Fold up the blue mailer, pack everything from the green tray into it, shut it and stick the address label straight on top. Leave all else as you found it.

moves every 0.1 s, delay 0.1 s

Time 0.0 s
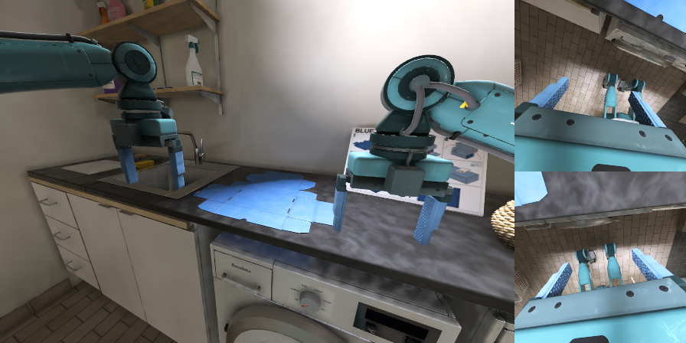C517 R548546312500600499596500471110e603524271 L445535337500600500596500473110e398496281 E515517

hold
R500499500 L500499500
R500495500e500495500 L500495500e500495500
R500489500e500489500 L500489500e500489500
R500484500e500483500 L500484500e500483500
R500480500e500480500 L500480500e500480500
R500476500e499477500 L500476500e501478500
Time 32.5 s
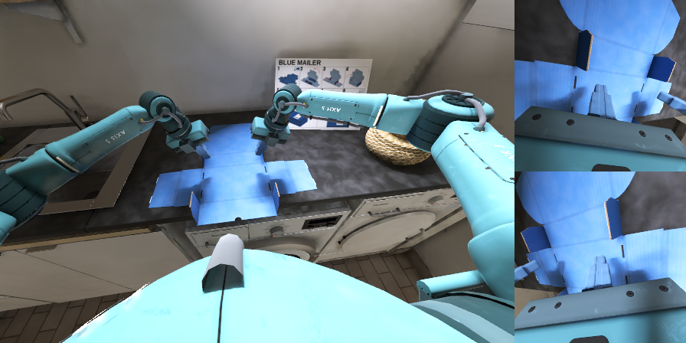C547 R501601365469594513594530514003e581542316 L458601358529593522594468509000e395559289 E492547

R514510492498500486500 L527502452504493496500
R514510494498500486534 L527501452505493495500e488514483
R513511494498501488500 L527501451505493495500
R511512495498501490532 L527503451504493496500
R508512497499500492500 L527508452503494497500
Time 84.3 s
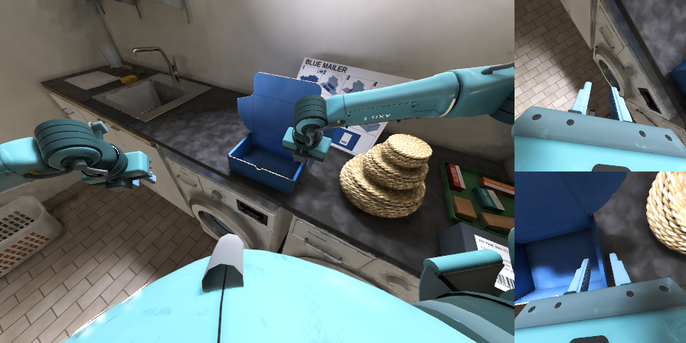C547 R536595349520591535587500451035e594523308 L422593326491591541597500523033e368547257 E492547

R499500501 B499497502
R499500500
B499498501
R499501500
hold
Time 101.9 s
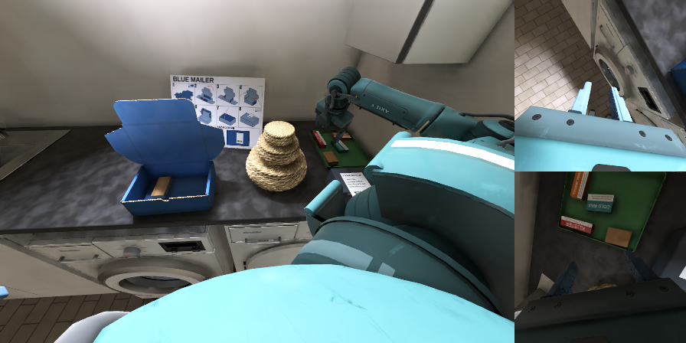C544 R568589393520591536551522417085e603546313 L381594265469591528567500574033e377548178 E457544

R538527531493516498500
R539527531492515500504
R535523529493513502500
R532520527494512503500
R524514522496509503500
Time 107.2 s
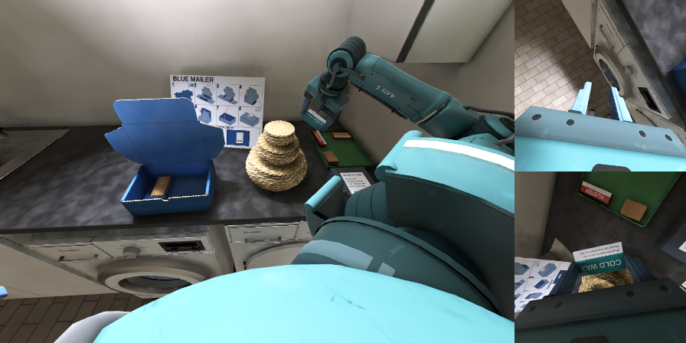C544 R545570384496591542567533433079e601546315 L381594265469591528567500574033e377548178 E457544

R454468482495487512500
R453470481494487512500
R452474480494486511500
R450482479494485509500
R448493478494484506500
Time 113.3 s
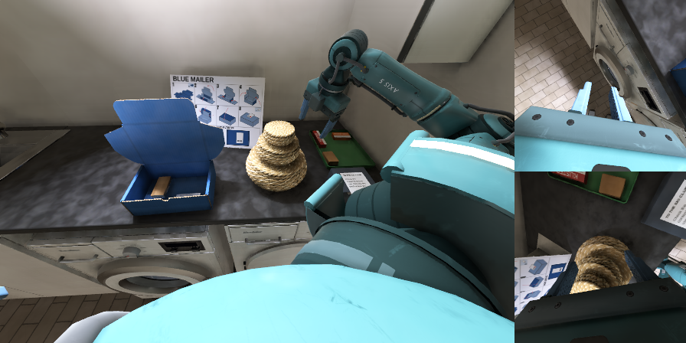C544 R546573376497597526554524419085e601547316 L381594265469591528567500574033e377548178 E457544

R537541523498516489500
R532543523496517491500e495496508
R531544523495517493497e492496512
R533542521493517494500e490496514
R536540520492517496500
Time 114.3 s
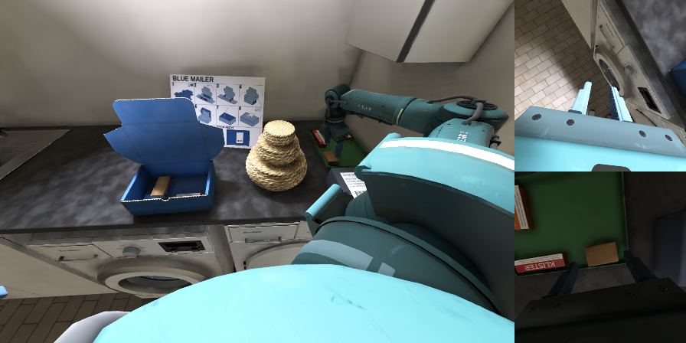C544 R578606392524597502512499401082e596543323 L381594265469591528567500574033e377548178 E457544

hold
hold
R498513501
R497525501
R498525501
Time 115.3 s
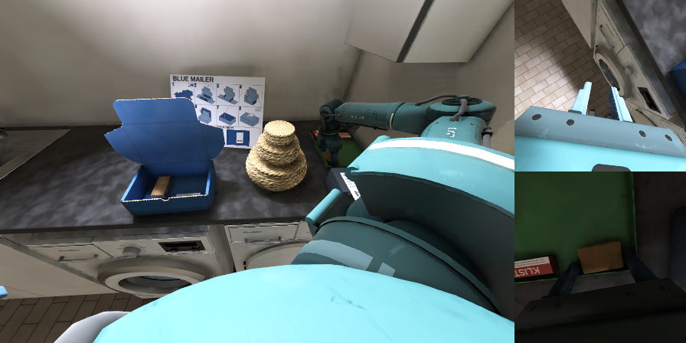C544 R577619392525597503512500401082e594542325 L381594265469591528567500574033e377548178 E457544

hold
R500499500500500500460
R500500500500500500460
R500500500500500500460
R500500500500500500460
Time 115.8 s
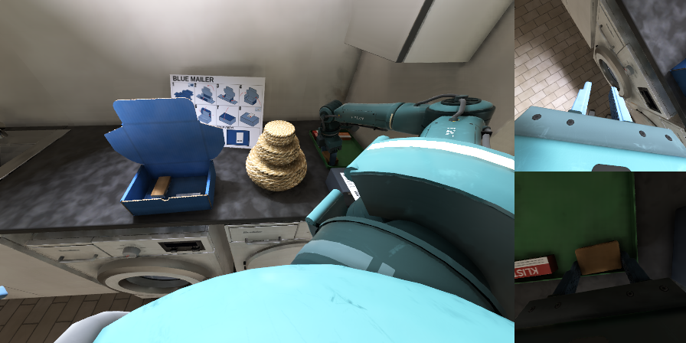C544 R577619392524597503512500401070e594542325 L381594265469591528567500574033e377548178 E457544

R500498500500500500490
R500487501500500500490
R500474501500500500490
R500468500
R501469499
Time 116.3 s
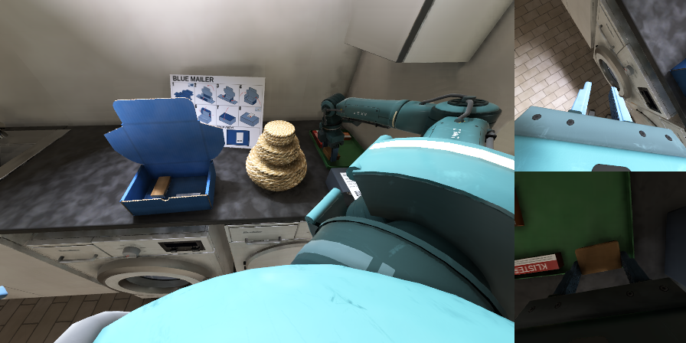C544 R577612393524597503512500401069e594542324 L381594265469591528567500574033e377548178 E457544

R501481500
hold
hold
R500500500
R498497498500499500500
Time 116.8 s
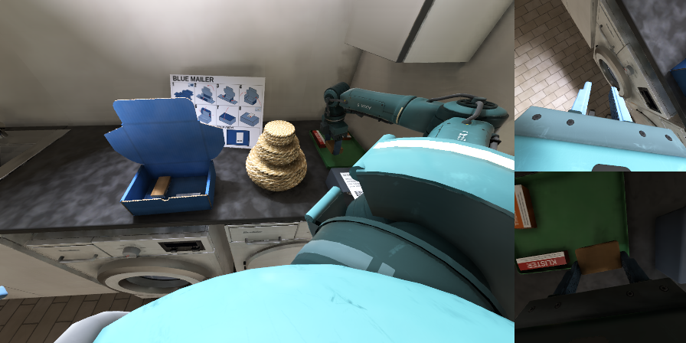C544 R577606392524597503512500401069e596542323 L381594265469591528567500574033e377548178 E457544

R488484488504493500500
R477470478507487499500e515509480
R471461473508484500500e515511479
R470458475507484501500e510509485
R471457478506485504500e506507490
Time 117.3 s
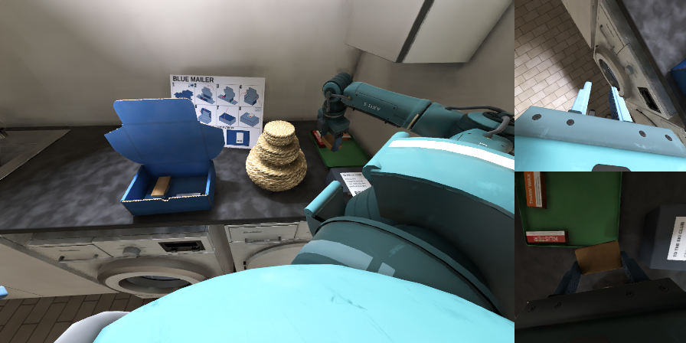C544 R567593384522596517530509405069e600545317 L381594265469591528567500574033e377548178 E457544

R471456481504485506500
R469454482503484508500
R466456483502484510500
R459461484500485511500
R453467484499485512500
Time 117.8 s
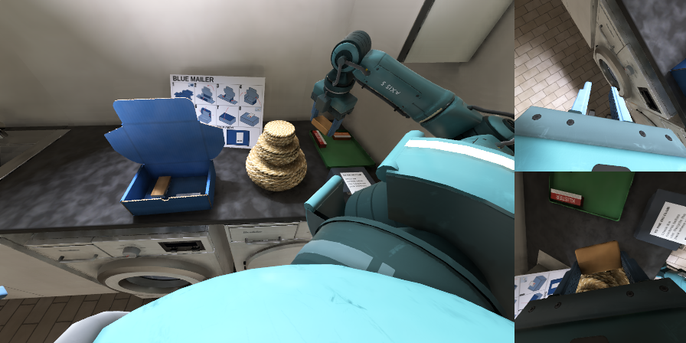C544 R552572375506596527551521417069e602547314 L381594265469591528567500574033e377548178 E457544

R448474484498485513500
R445478484497485514500
R444479484497486514500
R444480483497486513500
R444486483497485512500
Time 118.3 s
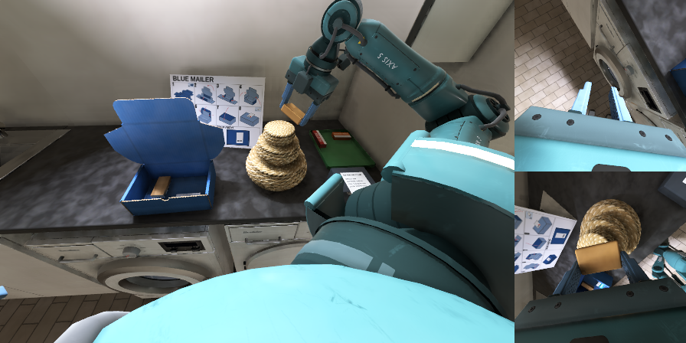C544 R522556367474594521566533433069e596541323 L381594265469591528567500574033e377548178 E457544

R443492484497483510500
R443503485497482507500
R445514486498481503500e475484519
R448522487499481500500e472484520
R450525487500481498500e466484521
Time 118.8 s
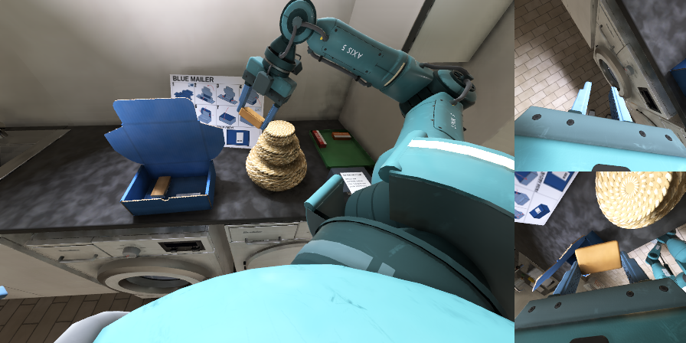C544 R492557359459591506580539455069e585534333 L381594265469591528567500574033e377548178 E457544

R453529486502483496500e461487521
R455531486504485494500e456488520
R457533484507487491500
R458533483509489489500
R459533482510490488500
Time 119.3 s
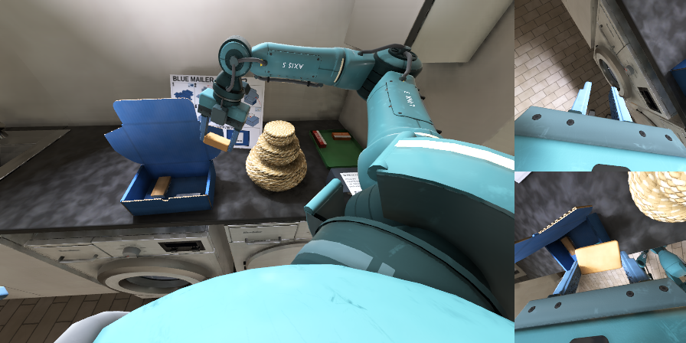C544 R468573351470595502593530481069e563527344 L381594265469591528567500574033e377548178 E457544

R461533482511491487500
R461533483511492487500e432494503
R461533483511492488500e431497497
R464536484510492489500e434503492
R469541486509493490500e441510489
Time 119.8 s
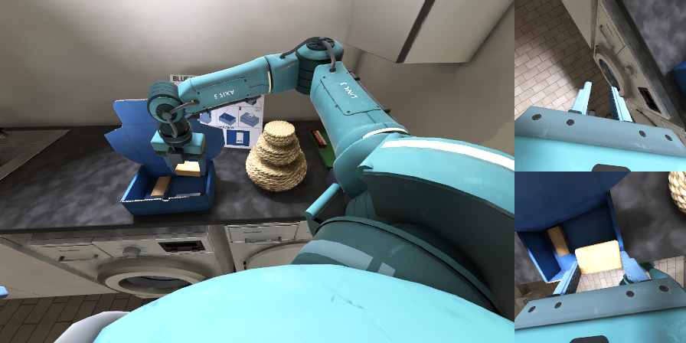C544 R447590342491598517600509501069e529523348 L381594265469591528567500574033e377548178 E457544

R479548491506495494500e457517491
R490550496502497497500
R498537499
R500521500500500500500
R500511500
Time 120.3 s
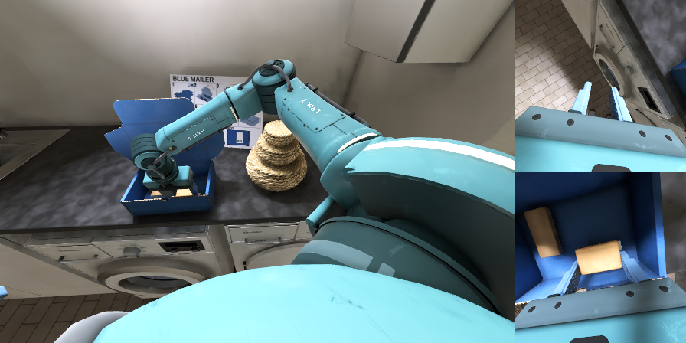C544 R440612339499597524600500508069e509532345 L381594265469591528567500574033e377548178 E457544

R501510500500500500514
R501506501500500500513
R500502501
hold
hold
hold
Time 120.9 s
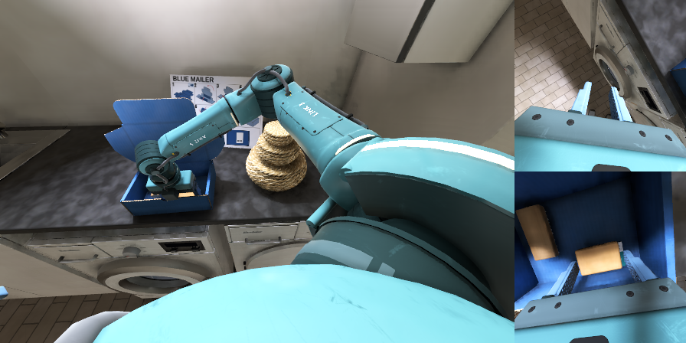C544 R440615339499597524600500508082e508534345 L381594265469591528567500574033e377548178 E457544

hold
hold
R501500500
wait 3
R500477500
R502455501500500501500
R510446506498500503500
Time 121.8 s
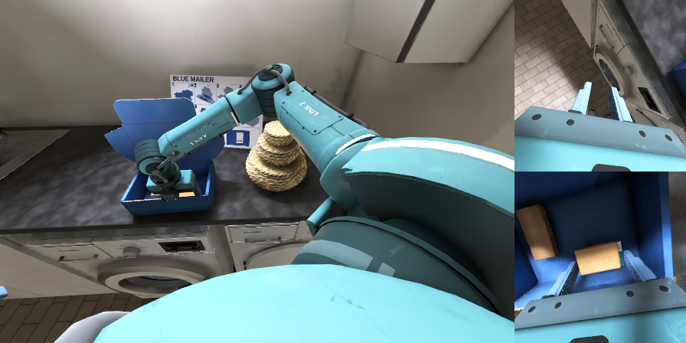C544 R440612339499597524600500507082e509532345 L381594265469591528567500574033e377548178 E457544

R519451511495500504497
R527458517492501506500
R533464520490501507500
R536467521489500508500
R536467521489500508497
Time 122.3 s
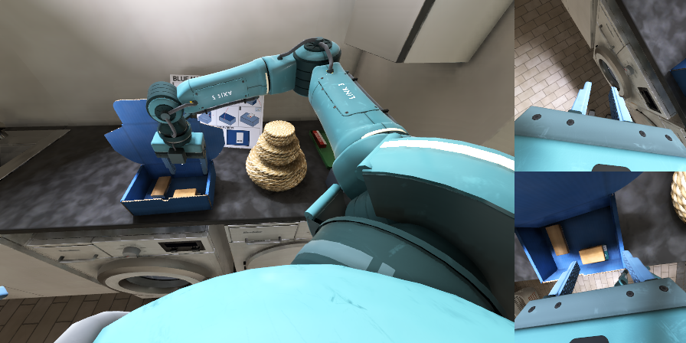C544 R451588345489598514599510506079e531524348 L381594265469591528567500574033e377548178 E457544

R536467521489501508500e553502496
R535468522490501508500e548503493
R536468523491500507500e543504491
R538470523492500506495e538506490
R539472525497499504500e531504490
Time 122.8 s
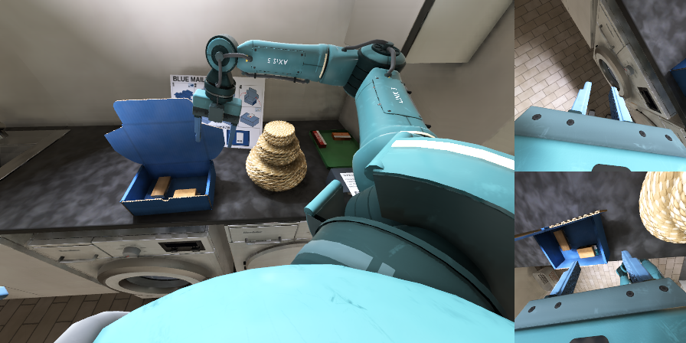C544 R470570356474596495597526502076e559525346 L381594265469591528567500574033e377548178 E457544

R541477527502497502497e529504489
R544481530507496499500
R546485532511495497497
R547491533514496495500
R548499533516498494500
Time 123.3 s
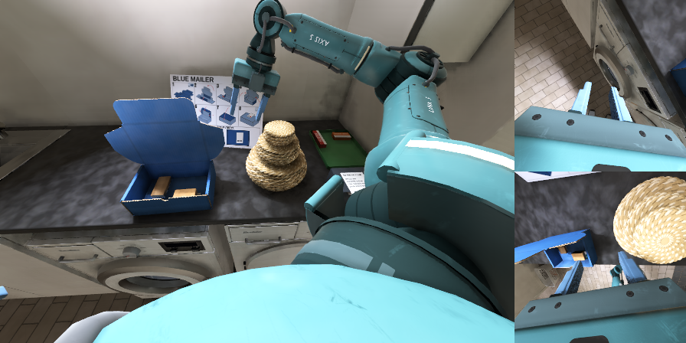C544 R493558371472596499595528509065e574528340 L381594265469591528567500574033e377548178 E457544

R547510532517500493500
R546518530517502493496
R544524529517504493500
R544526528517504493497
R543527527516504493500
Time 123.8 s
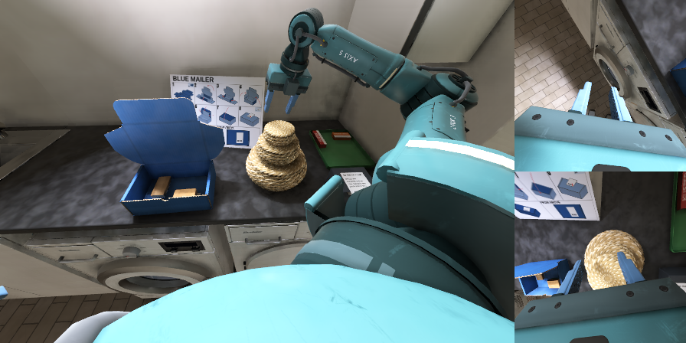C544 R518564387483595527598513515061e587536332 L381594265469591528567500574033e377548178 E457544

R543527526514505494500
R543528526512505494500
R542529526509505494494e513511484
R541530525505506495500e509508488
R541531524502506496497e505505493
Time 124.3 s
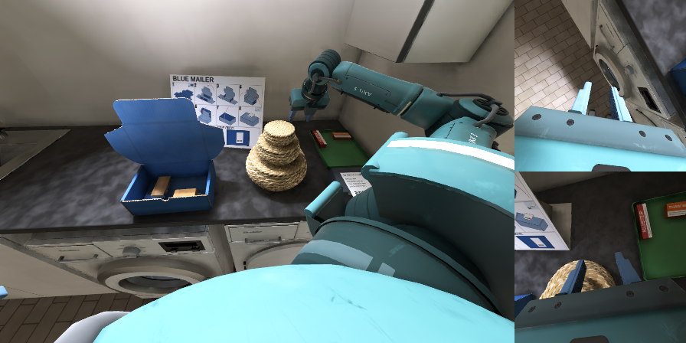C544 R541579400498587549600498508052e597542322 L381594265469591528567500574033e377548178 E457544

R540532524499505497500e502501497
R540532525498504497496e498501502
R538531527496502498500
R536531528495500499496
R535532529493498499500
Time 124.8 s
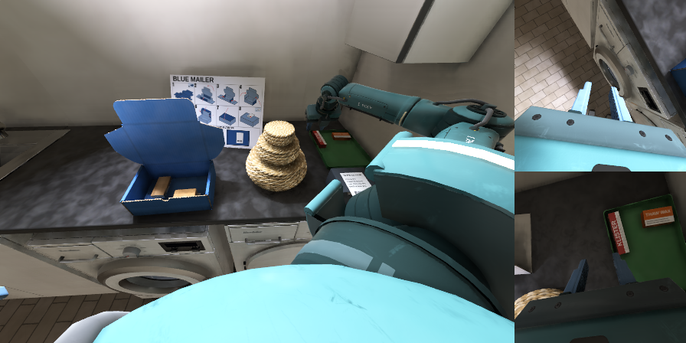C544 R563596413507588547600492501045e597544321 L381594265469591528567500574033e377548178 E457544

R532530528493497500500
R520517518496498500500
R507505507
hold
hold
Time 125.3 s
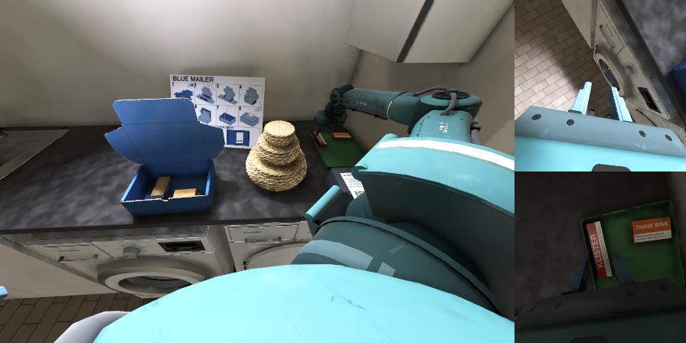C544 R577607423506592540600491504041e590541329 L381594265469591528567500574033e377548178 E457544

hold
hold
R502512498
R505523496499501500500
R505523497
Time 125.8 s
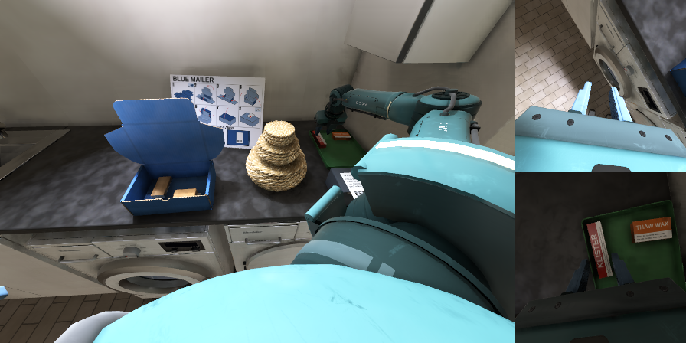C544 R577608423506591540600491504041e590541329 L381594265469591528567500574033e377548178 E457544

R502514499
R502507500
R503502500
R505501500
R507502501500500500500
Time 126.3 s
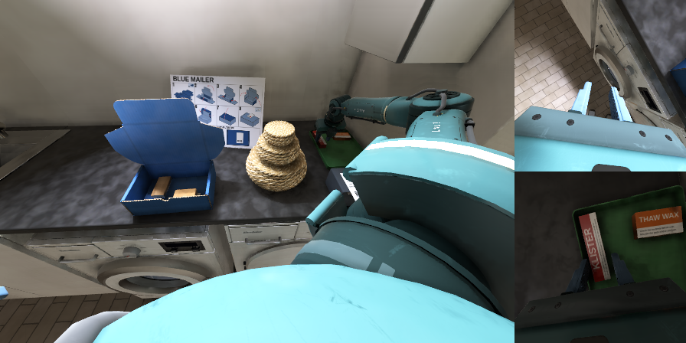C544 R579615422507592539600491504041e589541330 L381594265469591528567500574033e377548178 E457544

R504507501
R501511500
R499509500
hold
R500500500
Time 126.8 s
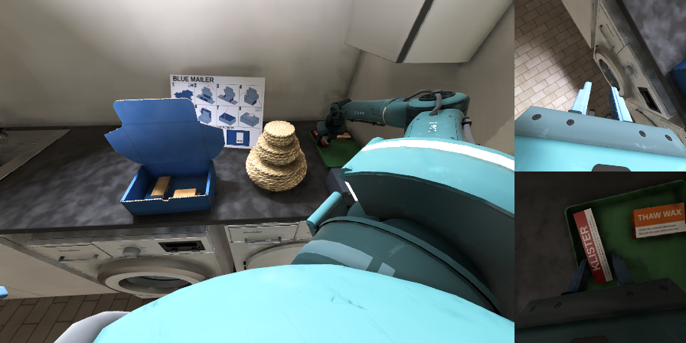C544 R580619422507592539600491504041e588542331 L381594265469591528567500574033e377548178 E457544

R500500500500500500460
R500500500
hold
hold
hold
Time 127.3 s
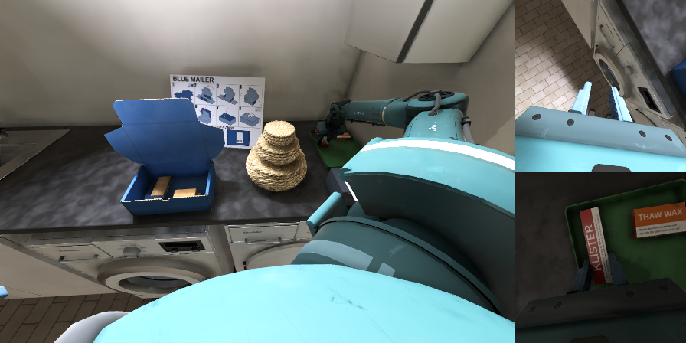C544 R580619422507592539600491504029e588542331 L381594265469591528567500574033e377548178 E457544

hold
R500498500
R500487500
R500475500
R500469500
R500470501
R500482500
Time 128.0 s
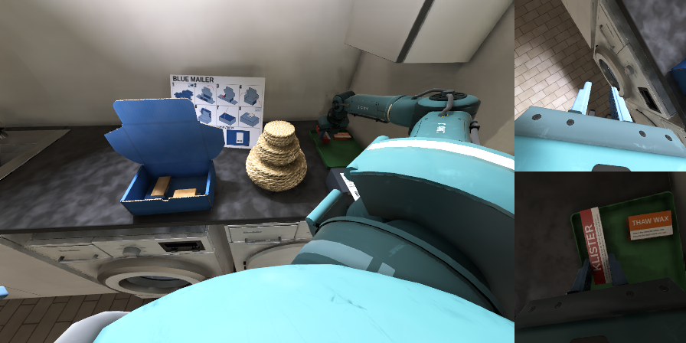C544 R580610422506592539600492504029e590541329 L381594265469591528567500574033e377548178 E457544

R500494500
hold
hold
R486486490507503499500
R471471481513506498500
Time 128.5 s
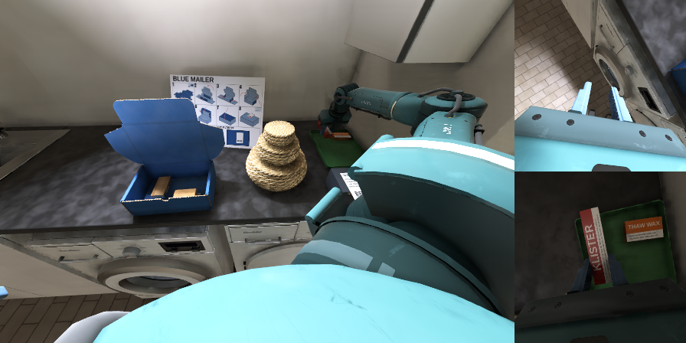C544 R580606422506592539600491504029e591541328 L381594265469591528567500574033e377548178 E457544

R465461475516506499500e522511473
R466462475514505500500e515512480
R467464473510503502500e511508485
R469464472506500504500e507506489
R469464470501498506500
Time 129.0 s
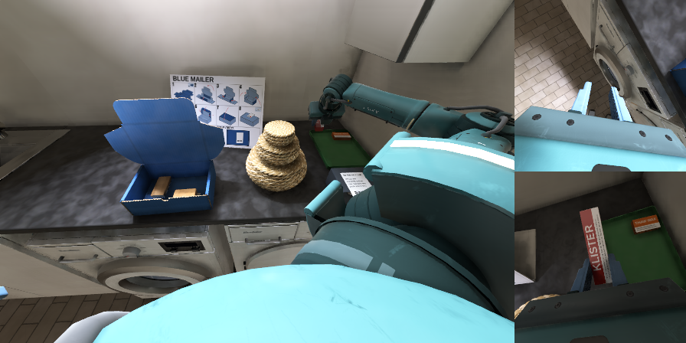C544 R562587409511580559599492493029e600545317 L381594265469591528567500574033e377548178 E457544

R468463469498496507500
R466467469494493508500
R463468470492492509500
R459469471490491510500
R457470471488490510500
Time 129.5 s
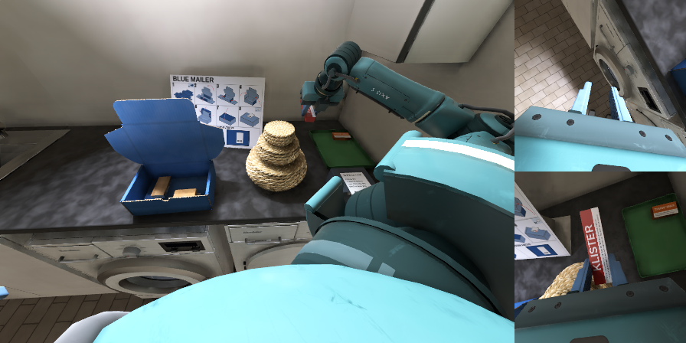C544 R543568394493584554600506502029e601546316 L381594265469591528567500574033e377548178 E457544

R456472471487489510500
R456474470486490510500
R454480467485491509500
R453488465484493508500
R454499464483494505500
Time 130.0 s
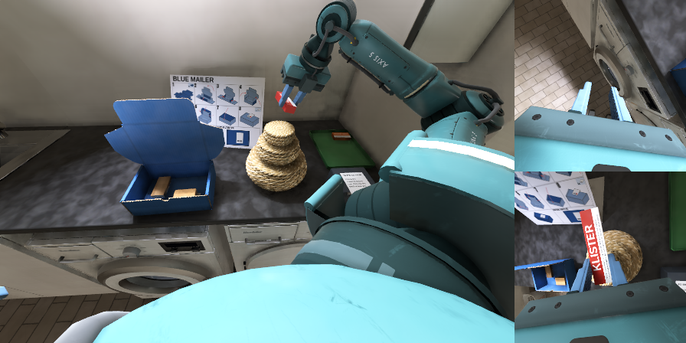C544 R520556378471591530595526515029e594540325 L381594265469591528567500574033e377548178 E457544

R455508464482496503500
R455512463482496502500
R455513463482497501500e476486517
R456513464482497501500e474486517
R456513464482497501500e473487516
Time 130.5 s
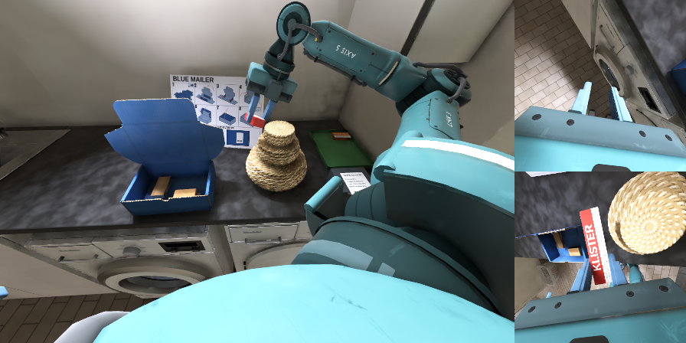C544 R496560359465594498593534511029e583533334 L381594265469591528567500574033e377548178 E457544

R455514465484498501500
R455514469487498500500
R454517475493499498500
R452520483500500496500
R451523491508502495500
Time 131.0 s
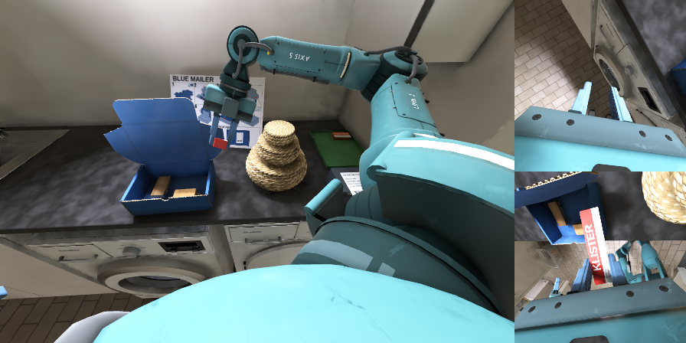C544 R471568344467592478593535506029e566528343 L381594265469591528567500574033e377548178 E457544

R451524497514502494500e444484509
R451525500516502493500
R451524502517503492500
R451525502518503492500
R451525502518503492500
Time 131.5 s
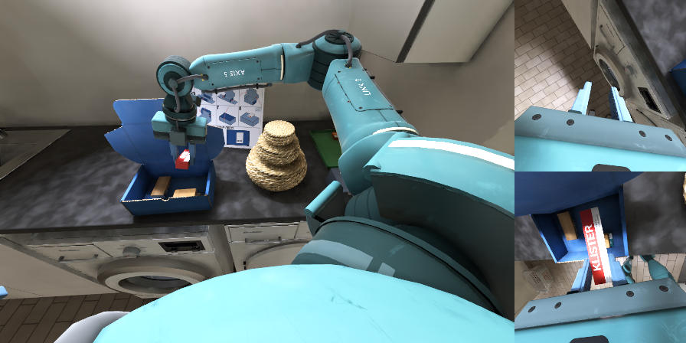C544 R446581343480598502598519509029e536521348 L381594265469591528567500574033e377548178 E457544

R452524502518502492500
R452524502518502492500
R453527502517502493500
R458532502515502494500
R470541501511502496500
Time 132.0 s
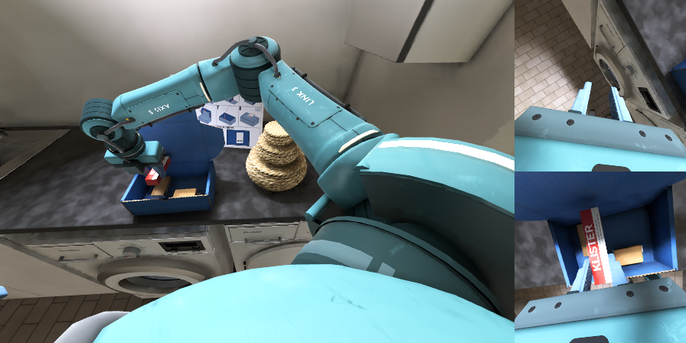C544 R421594344496595531600501508029e499522338 L381594265469591528567500574033e377548178 E457544

R485546501506501498500
R495536502503500499500
R499521502
R499511501
R500510501500500500515
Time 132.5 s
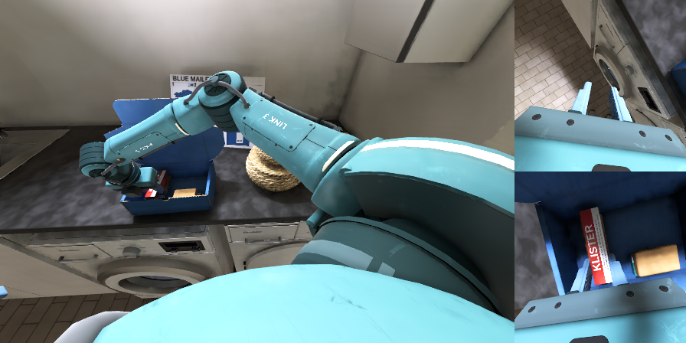C544 R415611344500592539600497507029e486534331 L381594265469591528567500574033e377548178 E457544

R500506501500500500513
hold
hold
hold
hold
R502477500
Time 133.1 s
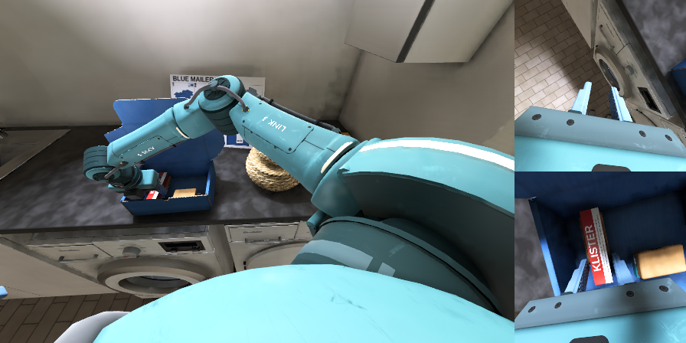C544 R415613344500592539600497507042e485535331 L381594265469591528567500574033e377548178 E457544

R505455501499500502500
R515448505497501506500e528463516
R527455508494502509497e544467524
R536462512491503511500
R541468513489503513496
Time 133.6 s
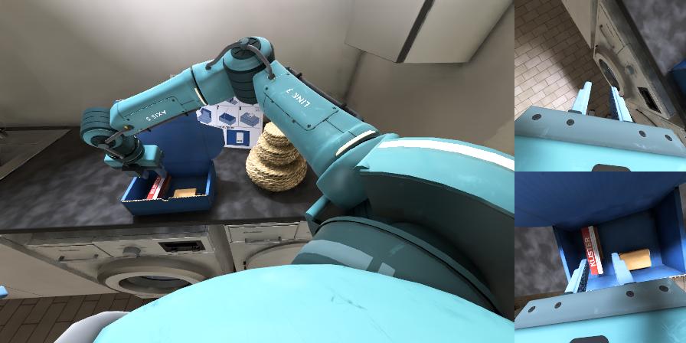C544 R423593346491594534600507505039e497522337 L381594265469591528567500574033e377548178 E457544

R543471514489503514500
R544471513489504514500
R543471513489504514500
R543471514490504514497
R544471515490504514500
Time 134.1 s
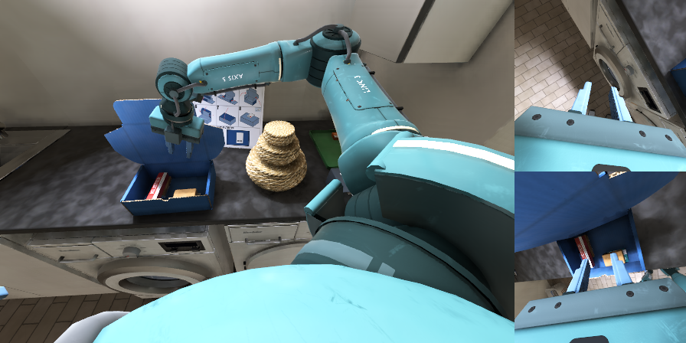C544 R445577353468593517594533495035e534519347 L381594265469591528567500574033e377548178 E457544

R544472516491504514500
R545476520494506512500
R545482525497509510496
R545488531501512508500
R545493535505515506500
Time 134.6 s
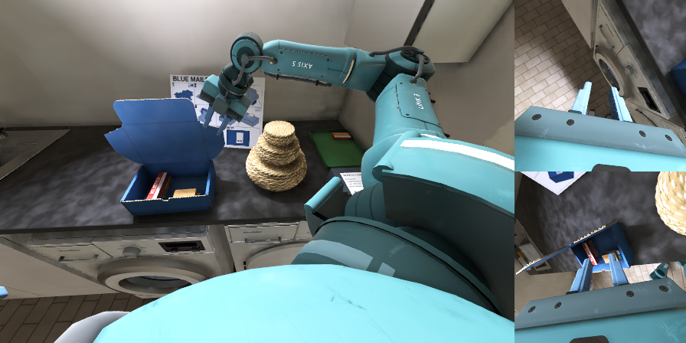C544 R469565363449585513583552480031e568527342 L381594265469591528567500574033e377548178 E457544

R545496537507517504500
R545498538507517504497
R545498538507517504500
R546497538508518504500
R547498537508518503500
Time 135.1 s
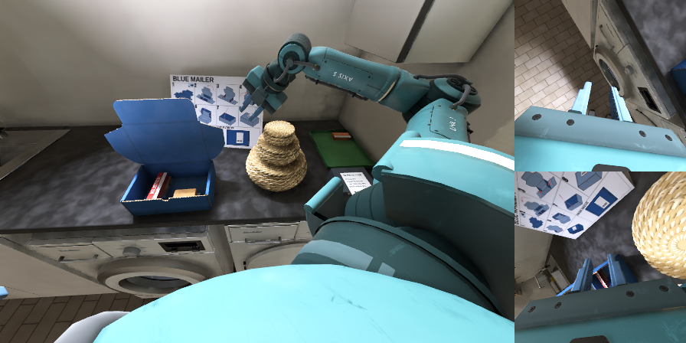C544 R494563383450578539570562464028e587536332 L381594265469591528567500574033e377548178 E457544

R548500536508518502496
R550504533507518500500e516515482 Le501500500
R551509530507517498500
R552513526506517496500
R554518522505518494495
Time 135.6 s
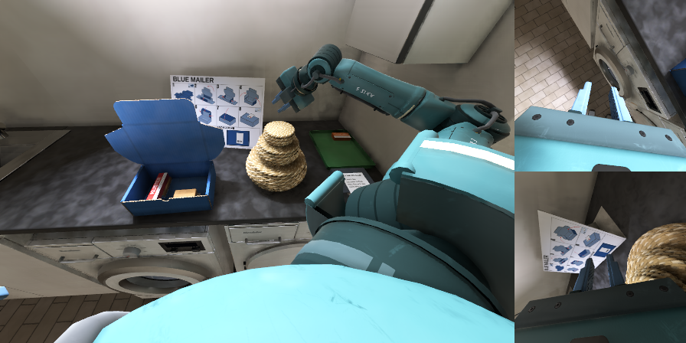C544 R521565400466571562556568453024e597544321 L381594265469591528567500574033e377549178 E457544

R554519521504518494500
R554520520504518494500
R553520521503518494500e506505491
R552521521503517496495e504506493
R550523522501517499500e502504496
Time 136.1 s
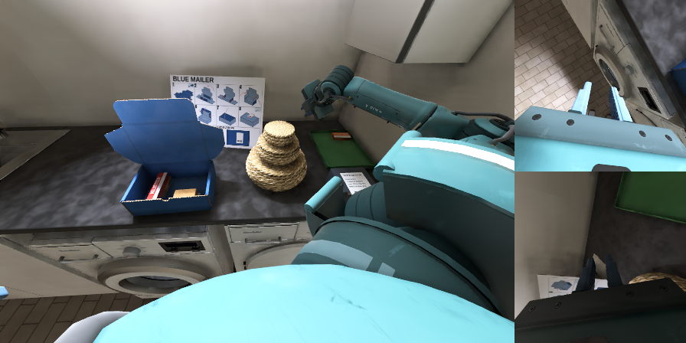C544 R549575410496568573547566441015e602547314 L381594265469591528567500574033e377548178 E457544

R549525522500518501500e500499500
R547527523500518503500e498499503
R545528523500517504496
R545527524499516505500
R544529524499516505500
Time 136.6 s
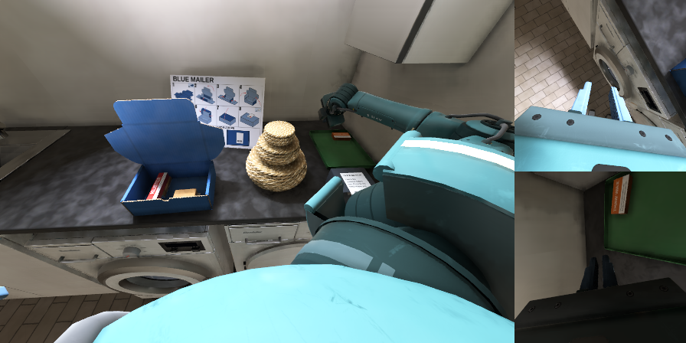C544 R575589421516568571524567430009e601548314 L381594265469591528567500574033e377549178 E457544

R543529526500514506500
R542529527501511506490
R542528528501509506500
R538526527502507505500
R523515518502504503500
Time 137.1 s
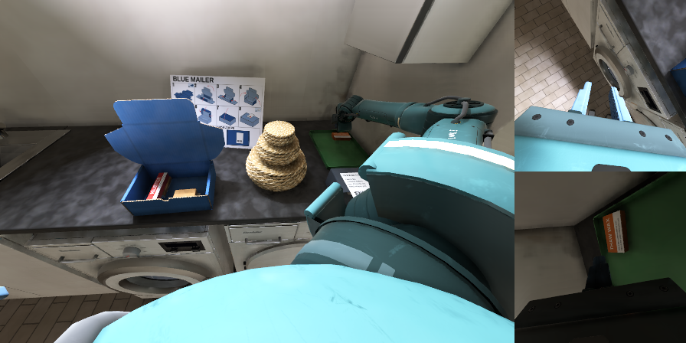C544 R599604435525570567501569428000e594543324 L381594265469591528567500574033e377549178 E457544

R507505507
hold
hold
hold
hold
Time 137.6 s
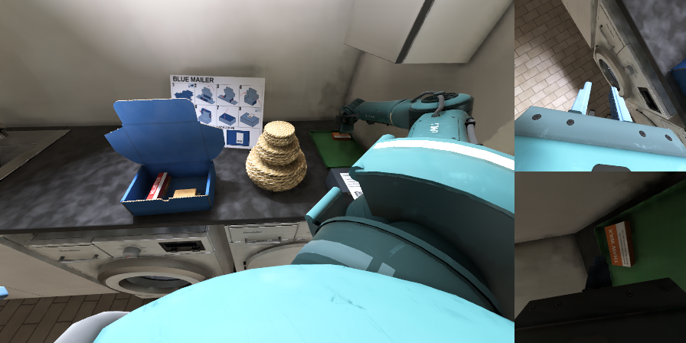C544 R603606438525569568499571429000e589542330 L381594265469591528567500574033e377549178 E457544

hold
R498500500
hold
hold
hold
R505512506500502501500
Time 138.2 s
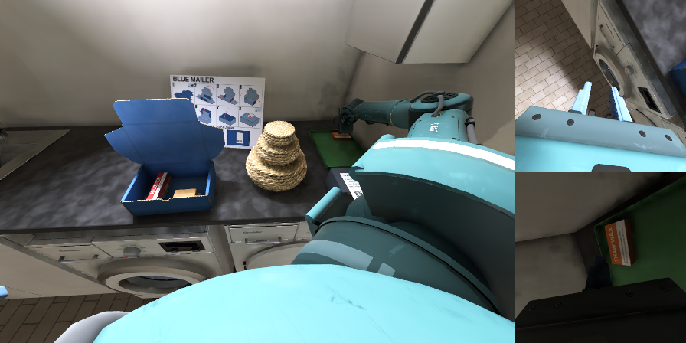C544 R602606438525569568499571429000e589542330 L381594265469591528567500574033e377549178 E457544

R509523512499504502500
R508522514e470513521
R505515512
R506511510500501500500
R504509510
